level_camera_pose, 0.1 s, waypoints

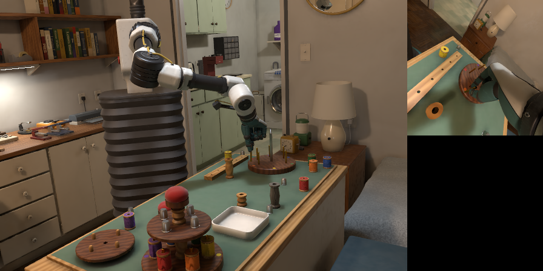R 146 374 1301, -1 100 0, 47 1 88, 0, tips 15 38 124, 16 55 126, 7 44 70, -10 40 63, -22 39 57. Base. Camera 479, -2 24 97, 100 7 0
R536594575499600500547501588000t500500500i500500500m500500500r500500500l500500500 B500500500

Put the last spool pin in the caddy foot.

R551594570499600500568501573000t501504498i501496499
